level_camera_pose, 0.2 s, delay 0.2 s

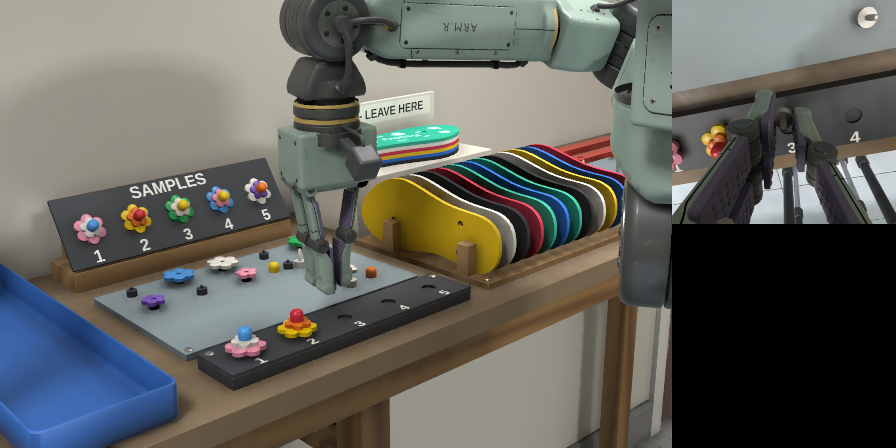R -15 305 841, -1 100 1, 88 0 47, 12. Base. Camera 357, -1 29 96, 100 3 0
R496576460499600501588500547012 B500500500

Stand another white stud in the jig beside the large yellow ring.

R499577457500600500588500547008
